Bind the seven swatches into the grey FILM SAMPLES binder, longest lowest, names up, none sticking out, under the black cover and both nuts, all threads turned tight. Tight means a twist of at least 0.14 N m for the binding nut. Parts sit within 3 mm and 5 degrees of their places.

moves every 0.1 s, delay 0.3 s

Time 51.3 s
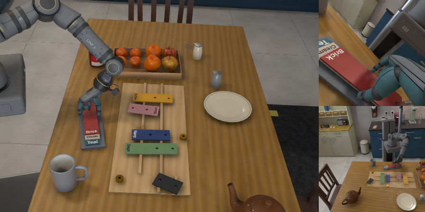C540 R445748527503599485402500480037t512505605i512572605m505538553e408658563

Rt501500500m500500505
Rm500499504
Rm500499503
R500495500
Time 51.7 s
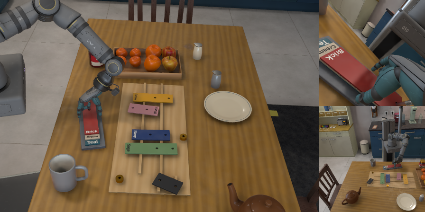C540 R445748527503599485402500480044t512500605i512578605m505538559e408658563

R500489500m500500501
R501477499
R502468498500498500500
R509465493498494499500
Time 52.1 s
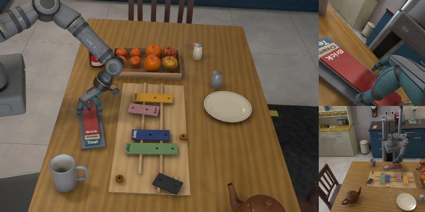C540 R445747527503599485402500480043t513501605i512578605m505537562e408657563

R517469488495487499500
R526481481493481498500
R534492476491475497500
R538501472491471496500
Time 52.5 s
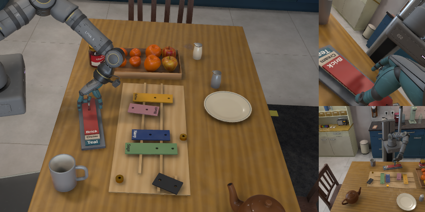C540 R447737525505599484403501474043t513501605i512578605m505537562e405651563

R541504470490469495500
R542505469490469494500
R542505469491469493500
R542505469492469492500
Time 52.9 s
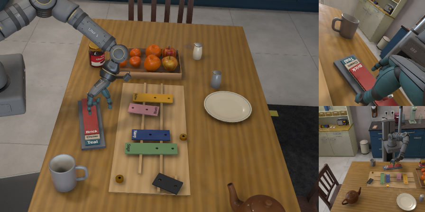C540 R459735517515596477416500446043t513501605i512578605m505537562e406655564

R541505468493469491500
R541505468493468490500
R541505468494468489500
R541505468495469489500
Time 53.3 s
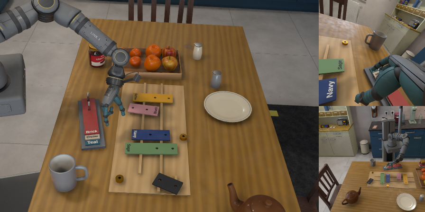C540 R474737507531592476439500420043t513501605i512578605m505537562e408659564

R539505468496470489500
R536505470497472490500
R532504473498475491500
R526503478499479492500
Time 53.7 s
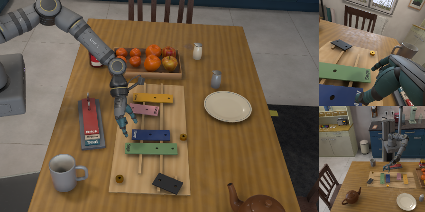C540 R488738497548586485471500404043t513501605i512578605m505537562e410661561

R521502482499484493500
R515501487500488495500
R510501491500492497500
hold
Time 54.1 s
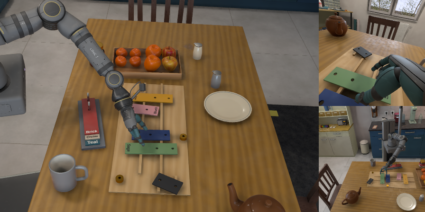C540 R498739490558581498496500400043t513501605i512578605m505537562e415661554

hold
hold
R501500500500500499500
hold
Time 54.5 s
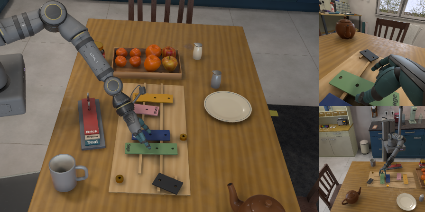C540 R501740488560580502503500400043t513501605i512578605m505537562e417660551

hold
hold
R501505499i501499500
R502511499t500506501i501493501m500500499
R504520498t499501500i500498500m500500501
